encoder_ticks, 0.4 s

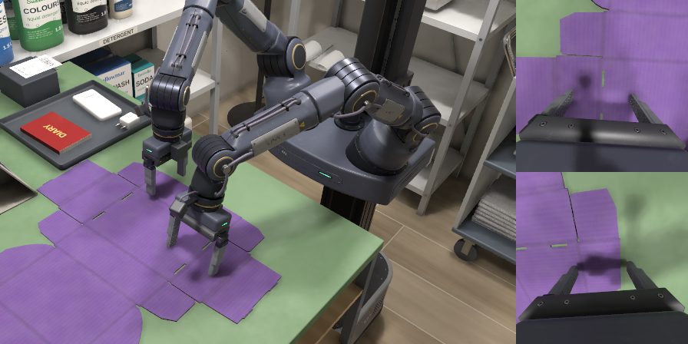R joints -5 43 10 77 -30 64 114, 567 -140 28, 7 1 -100, -100 -4 -7, 90. L joints -19 63 -7 47 -19 62 22, 687 55 17, 25 0 -97, 0 -100 0, 104. Torso joints 461. Base. Camera 1268 599 881, -64 -44 -63, -62 78 8
1993,2542,2167,2925,1701,2775,3347,90,1827,2768,1970,2585,1829,2754,2302,104,461,0,0,2048

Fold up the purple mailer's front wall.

2002,2564,2176,2922,1678,2761,3354,90,1834,2786,1969,2587,1829,2739,2303,104,462,0,0,2048
